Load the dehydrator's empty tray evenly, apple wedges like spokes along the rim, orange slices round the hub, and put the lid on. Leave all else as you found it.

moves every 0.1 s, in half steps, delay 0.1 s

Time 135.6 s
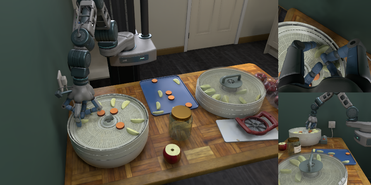C537 R434657420489597477502524597024t500452659i521500625m500496646r479500625e449553494

R512460511503494501500t500502499
R525446522503486501500
R543446538506476501500
R559454554510468500500
R569470562512464499500
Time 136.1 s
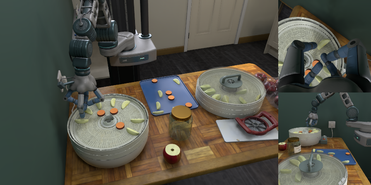C537 R439647425491597477492522597022t500455658i521500625m500496646r479500625e451548502

R570484564512462499500
R571494565512462499500
R573500564512462499500
R573504564511460498500
R571508565509460496500
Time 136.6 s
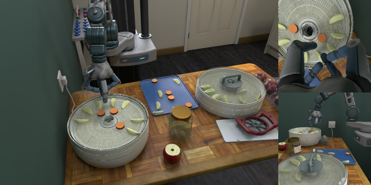C537 R458643442497599484460513591022t500455658i521500625m500496646r479500625e456543514

R571512565509460496500e503494529
R573514564508462497500
R570516564507462495500
R570518564507462493500
R573520564507460493500
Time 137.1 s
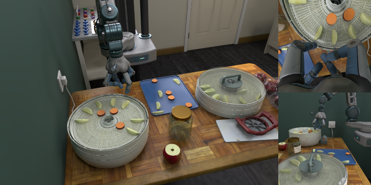C537 R477646459504600491431509572022t500455658i521500625m500496646r479500625e458541522

R573522564505460494500
R573524564505462494500
R571524565504462492500
R570526564503460491500
R570526564503460491500e512502489
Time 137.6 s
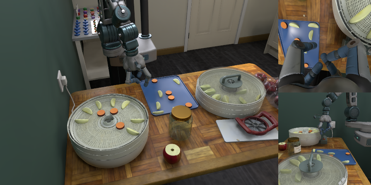C537 R496652476511599498411511543022t500455658i521500625m500496646r479500625e462540525

R572528562502462492500e511506480
R570530564502462492500e515510480
R571530565502462489500e525514483
R573532564502462489500e533514485
R572534562499462488500e541516486
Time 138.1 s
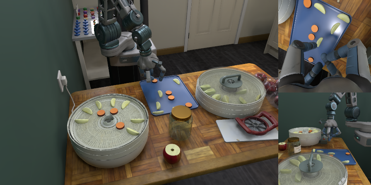C537 R514659494518598506402517510022t500455658i521500625m500496646r479500625e467542521

R571536565498462487500e553516488
R573536564500462486500e560516488
R572538562498462487500e562522492
R568540560498464487500e569524491
R561540558498468487500e569526494
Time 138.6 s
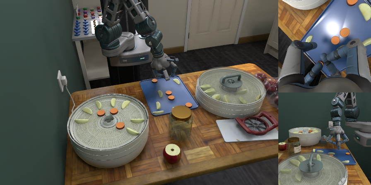C537 R534669511525596512407527476022t500455658i521500625m500496646r479500625e481547518

R553540546498472489500
R542534537499478491500
R526526524498486494500
R513520513499494496500
R505510504
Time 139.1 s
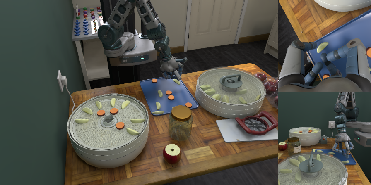C537 R546678522529594517417534455022t500455658i521500625m500496646r479500625e496553518

hold
R500500500500500500500
hold
hold
hold
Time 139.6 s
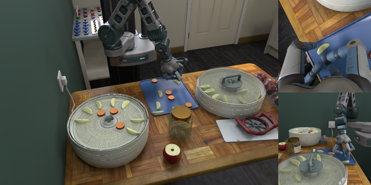C537 R547680523530594517418534454022t500455658i521500625m500496646r479500625e498554517

R499508498
R499516498500498500500
R500524500
R498526501
R499524498
R497518499
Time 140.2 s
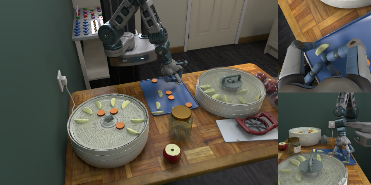C537 R547684523530594517418534453022t500455658i521500625m500496646r479500625e501556516

R497512499
R497508499
hold
R499502498
hold
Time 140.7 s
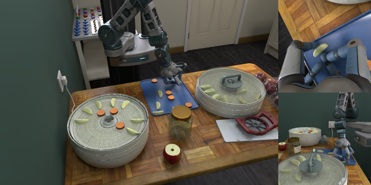C537 R546687523530594517418534453022t500455658i521500625m500496646r479500625e503559515

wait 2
Rt500503501
hold
Rt500503501
Rt500503501
Rt500503501
